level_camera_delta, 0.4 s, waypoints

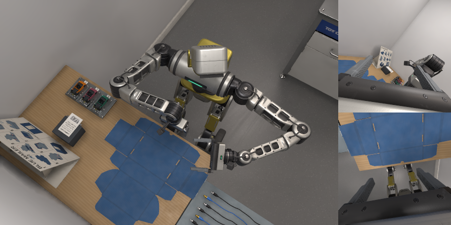R -14 1393 493, 0 100 0, -87 0 50, 110. L 71 1268 333, -99 -15 4, 11 -44 89, 110. Base. Camera 1615, -3 92 38, 100 3 0

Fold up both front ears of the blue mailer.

R500500500 L513537548389539494500 B500500500
